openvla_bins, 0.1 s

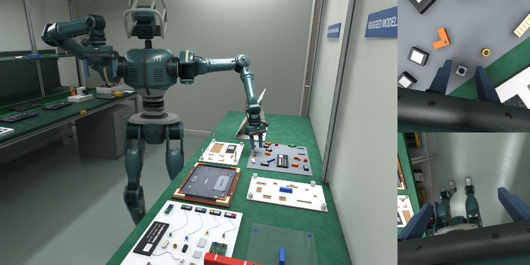R -426 -255 1218, 0 95 32, -100 -1 3, 110. L 322 78 1548, 12 98 18, -92 17 -35, 40. Base. Camera 616, 0 -95 -32

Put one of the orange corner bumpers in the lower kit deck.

128 128 128 128 128 128 255 150 130 119 125 102 115 92 128 128 128
